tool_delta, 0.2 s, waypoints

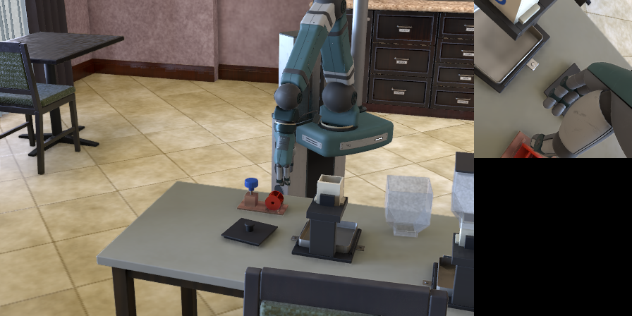R 144 715 1713, 12 90 42, -32 44 -84, 37, tips 15 21 124, 24 73 125, 7 73 125. Base. Camera 1585, 0 36 93, 100 1 0

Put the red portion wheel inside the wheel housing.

R460490546513503503501t500500500i500500499m500501500 B500500500
